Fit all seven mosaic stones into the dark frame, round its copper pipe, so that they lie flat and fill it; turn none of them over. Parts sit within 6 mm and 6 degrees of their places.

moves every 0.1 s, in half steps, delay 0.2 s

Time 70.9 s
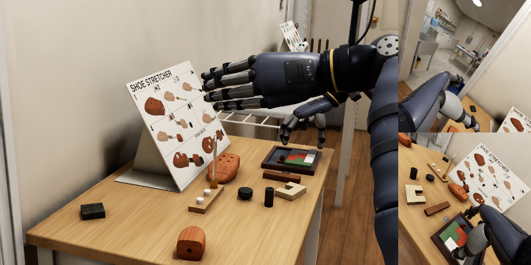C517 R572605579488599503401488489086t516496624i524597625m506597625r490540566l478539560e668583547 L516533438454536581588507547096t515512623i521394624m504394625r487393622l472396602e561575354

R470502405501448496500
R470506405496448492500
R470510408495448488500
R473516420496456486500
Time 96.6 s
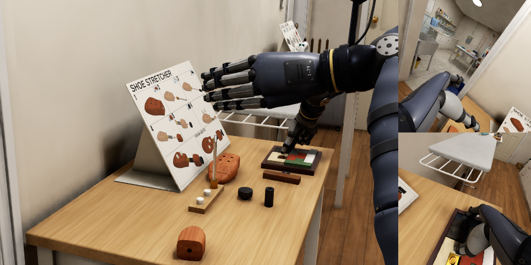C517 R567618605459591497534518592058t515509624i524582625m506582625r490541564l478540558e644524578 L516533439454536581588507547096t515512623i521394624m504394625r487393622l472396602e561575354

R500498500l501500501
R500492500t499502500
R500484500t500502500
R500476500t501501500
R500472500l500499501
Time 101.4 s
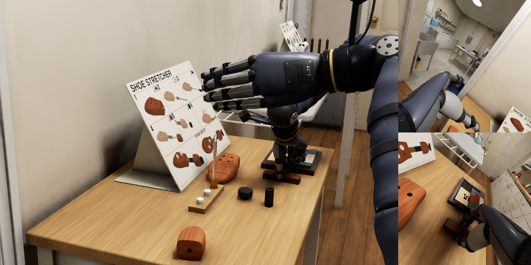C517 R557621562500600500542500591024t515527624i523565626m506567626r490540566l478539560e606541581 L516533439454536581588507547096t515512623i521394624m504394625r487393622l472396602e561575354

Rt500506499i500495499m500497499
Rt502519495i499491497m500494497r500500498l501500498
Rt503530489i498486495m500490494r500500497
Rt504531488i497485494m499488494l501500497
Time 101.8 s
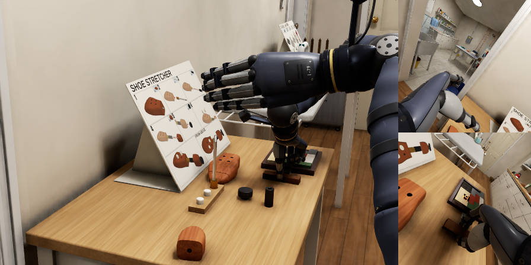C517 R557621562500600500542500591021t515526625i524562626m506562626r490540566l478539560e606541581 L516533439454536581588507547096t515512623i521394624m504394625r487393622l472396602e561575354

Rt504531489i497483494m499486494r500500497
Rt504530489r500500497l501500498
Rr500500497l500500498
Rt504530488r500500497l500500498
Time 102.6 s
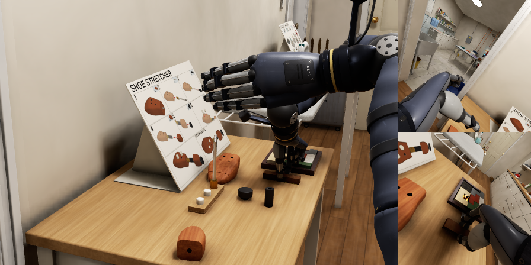C517 R557621562500600501542500591018t515529624i525561626m506562625r490540560l479539554e606541581 L516533439454536581588507547096t515512623i521394624m504394625r487393622l472396602e561575354

R513460531508500506500m499486493r499501498l500501498
R521460556514498511500
R527468580520496514500
R531478594519494511500r500502499l500501499e574466502
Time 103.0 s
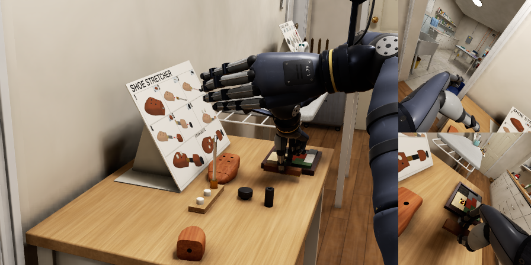C517 R559613567496600505542497591018t515529624i525561626m506562625r490541557l478541552e614536582 L516533439454536581588507547096t515512623i521394624m504394625r487393622l472396602e561575354

R534484601515494504500e575468497
R531490604506496499500e568470494
R531494604497496495500
R528496598489496491500
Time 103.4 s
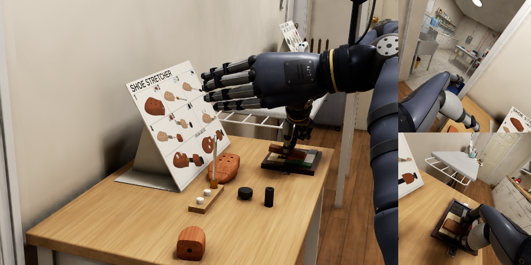C517 R564609585490598516539489592018t515529624i525561626m506562625r490543556l478542551e626530582 L516533439454536581588507547096t515512623i521394624m504394625r487393622l472396602e561575354

R522500586485496490500
R518504569485496490500
R513508550485498493500
R509510530490498497500
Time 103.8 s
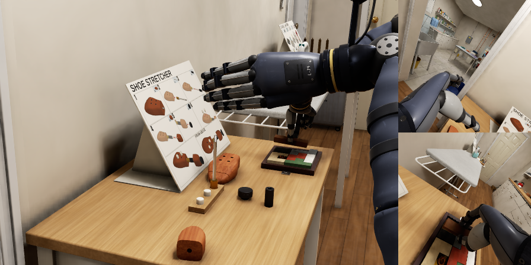C517 R571609606495600508535494593018t515529624i525561626m506562625r490543556l478542551e635525580 L516533439454536581588507547096t515512623i521394624m504394625r487393622l472396602e561575354

R504512514497500497500t505530488i496483493
R503510503
R501506498500500500500
R500502500
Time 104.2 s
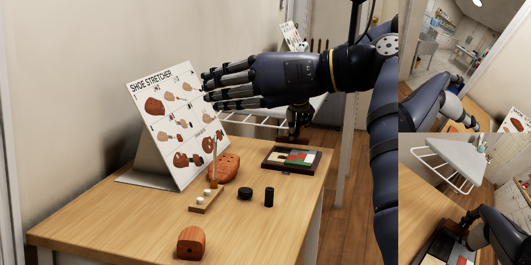C517 R573611614499600500534500594018t515529624i524561626m506562625r490543556l478542551e635525580 L516533439454536581588507547096t515512623i521394624m504394625r487393622l472396602e561575354

R500500500
hold
hold
R501502498
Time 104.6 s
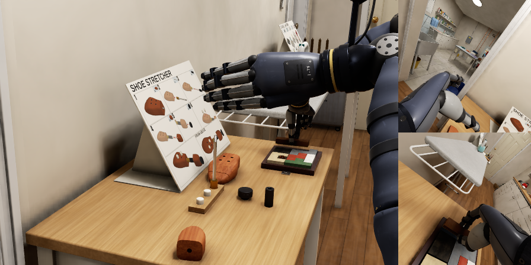C517 R573612614499600500534500594018t516529624i523562626m506562625r490543556l478542551e635525580 L516533439454536581588507547096t515512623i521394624m504394625r487393622l472396602e561575354

R501508498
R500512500
R501514498
R501510493
R500504487
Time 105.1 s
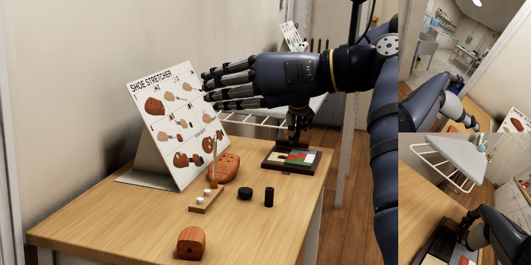C517 R573614614499600500534500594018t516529624i523562626m506562625r490543556l478542551e634526580 L516533439454536581588507547096t515512623i521394624m504394625r487393622l472396602e561575354

hold
hold
hold
hold
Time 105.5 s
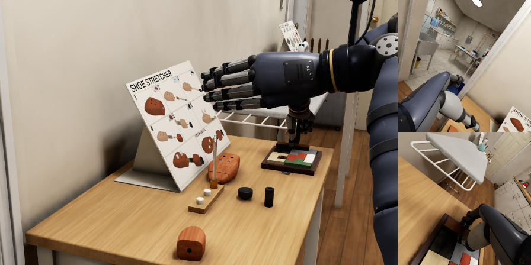C517 R573616612499600500534500594018t516529624i523562626m506562625r490543556l478542551e634526580 L516533439454536581588507547096t515512623i521394624m504394625r487393622l472396602e561575354

R502500501498500499500
R502500501496500502500
R500502503491500505500
R502502504485500506500t503530488m499487494
R503504505483500504500
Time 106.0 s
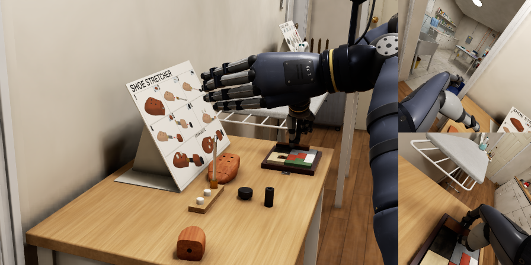C517 R573616613499600498534502594018t516529624i523562626m506562625r490543556l478542551e634526580 L516533439454536581588507547096t515512623i521394624m504394625r487393622l472396602e561575354

R503506505485500506500
R503504503488500505500
R503504503493500502500
R502502501497500500500
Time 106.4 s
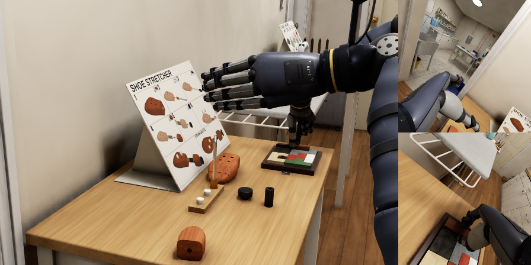C517 R574617613494599485533516593018t515529624i523562626m506562625r490543556l478542551e636525580 L516533438454536581588507547096t515512623i521394624m504394625r487393622l472396602e561575354

R500502500
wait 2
Rt501516495i499491497m500493497
Rt499500500i500499500m500499500
Rt500498500i500501500m500501500
Rt500497500i500503500m500503500
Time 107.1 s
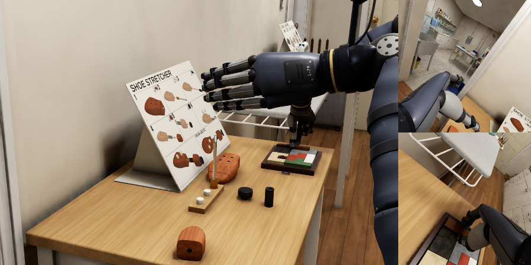C517 R574617613494598484533517593019t515528624i523562626m506562625r490543556l478542551e636525580 L516533438454536581588507547096t515512623i521394624m504394625r487393622l472396602e561575354

Rt500497500i499504500m500504500
Rt500494500i500508500m500506500r500499502l500499501
Ri500505499r500496504l501497503
Ri501503499r500499505l501498506
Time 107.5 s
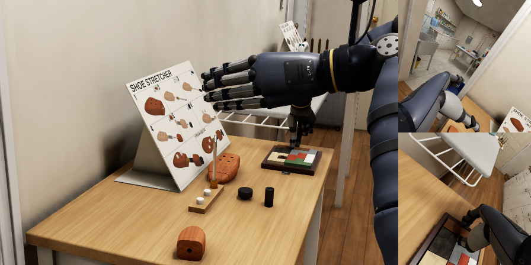C517 R574617613494598484533517593025t515526624i522566626m506566625r490543556l478542551e636525580 L516533439454536581588507547096t515512623i521394624m504394625r487393622l472396602e561575354

Ri501500499r500499503l501499504
Rm501500500r500501505l500500502
Rl500500502
Rt500501500
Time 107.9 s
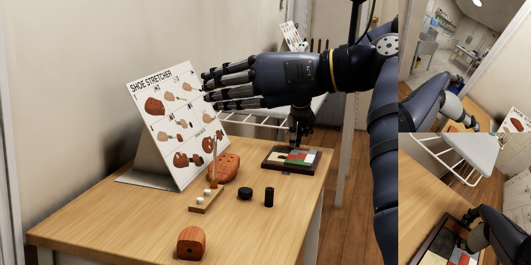C517 R574617613494598484533517593034t515521624i523570625m506570626r490541561l478540556e636525580 L516533439454536581588507547096t515512623i521394624m504394625r487393622l472396602e561575354

Rt500502500r500500502
Rl500500502
R500496500t500502500
R500486500t500502500r500499501
R500478500e513500497
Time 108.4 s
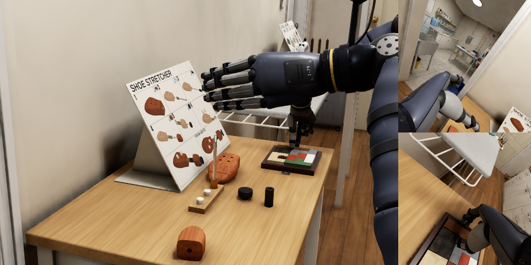C517 R574617613494599484533517593033t515522624i524570625m507570625r490541565l478540558e636525580 L516533439454536581588507547096t515512623i521394624m504394625r487393622l472396602e561575354

R500470500l501499501e515502497
R500474500
R500484500
R500494500
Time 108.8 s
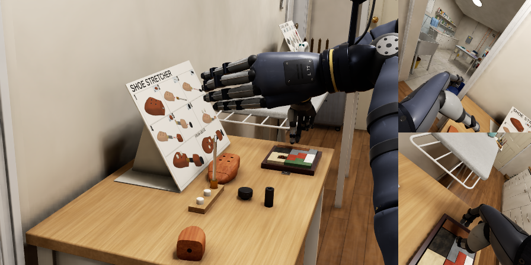C517 R574611613494599484533517593031t515524624i524570625m507570625r490540566l479539560e639525579 L516533439454536581588507547096t515512623i521394624m504394625r487393622l472396602e561575354

hold
hold
hold
R503488500t500491500i500509500m500509500
R504474498504498501500t500483500i500517500m500517500
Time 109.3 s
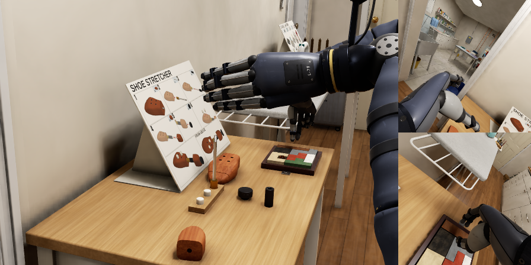C517 R574611613494599484533517593031t515524624i524570625m507570625r490540566l479539560e639525579 L516533439454536581588507547096t515512623i521394624m504394625r487393622l472396602e561575354

R512462495513494503500t500480500i500520500m500520500
R524454494523488504500
R540452492534480502500
R553456489541472500500t500497500
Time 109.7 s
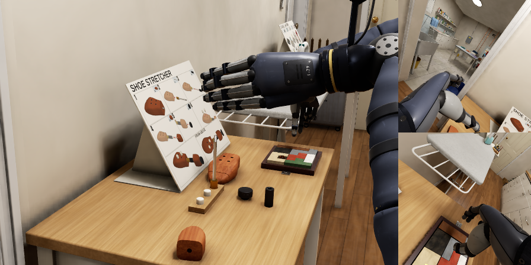C517 R575605613493599491530511595066t515506625i524588625m507588626r490540566l479539560e643523578 L516533439454537581588507547096t515512623i521394624m504394625r487393622l472396602e561575354

R566464487539464496500
R573472488532458493500e581456443
R570480488523460491500e575464440
R563488490517466488500
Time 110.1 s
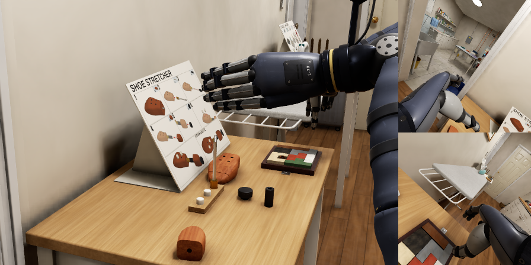C517 R590595612493598520502480598075t515501624i524592625m507591626r490540566l479539560e662511567 L516533439454536581588507547096t515512623i521394624m504394625r487393622l472396602e561575354

R548494493513474490500
R534498497509480492500
R521500497507486495500
R514500499505492497500
